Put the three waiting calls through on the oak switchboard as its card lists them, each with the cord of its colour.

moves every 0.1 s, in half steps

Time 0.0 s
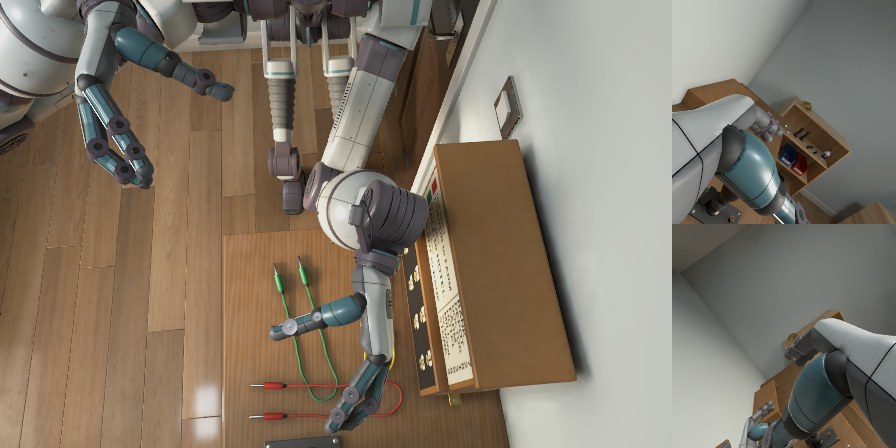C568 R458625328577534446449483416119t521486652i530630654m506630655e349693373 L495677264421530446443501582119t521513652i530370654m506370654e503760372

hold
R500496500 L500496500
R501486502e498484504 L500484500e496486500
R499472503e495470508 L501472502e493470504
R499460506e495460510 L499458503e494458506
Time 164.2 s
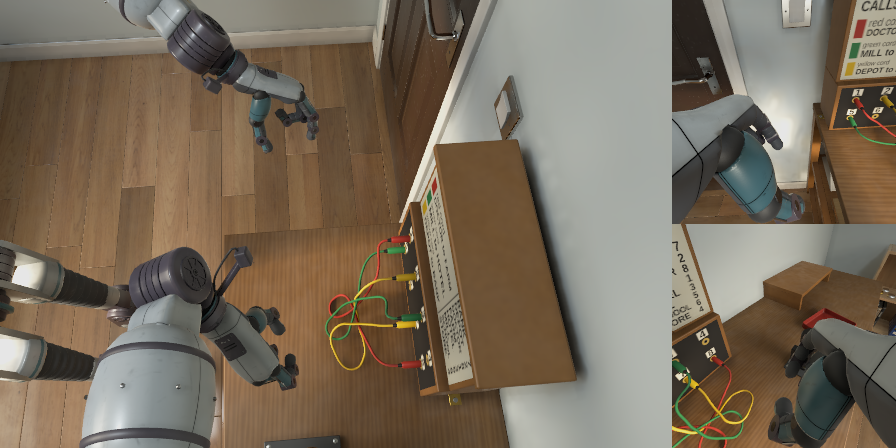C568 R483718279539590521535507407018t524531633i525585635m508554593e446639187 L481722385515589457405500467047t522488653i521396654m509446593e363652476

done
